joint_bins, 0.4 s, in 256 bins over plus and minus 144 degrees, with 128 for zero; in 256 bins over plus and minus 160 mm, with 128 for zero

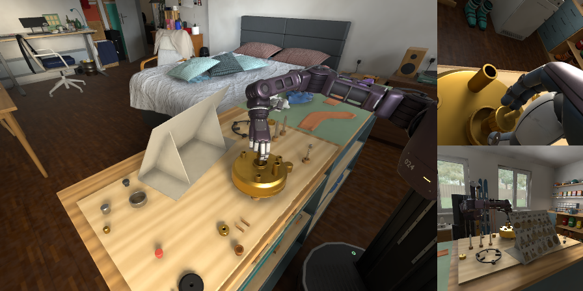R joints 101 44 -99 79 130 -70 -61, 528 -131 143, 1 0 -100, 0 100 0, 31, tips 13 17 104, 20 61 105, 6 61 105, -8 34 55, -18 33 50. Torso joints 622. Base. Camera 675 428 573, -1 -82 -58, -100 2 -1

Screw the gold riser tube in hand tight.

128 128 128 128 128 128 128 69 127 132 128 128 124 128 128 124 128 128 128 128 128 128 128 128 128 128 128
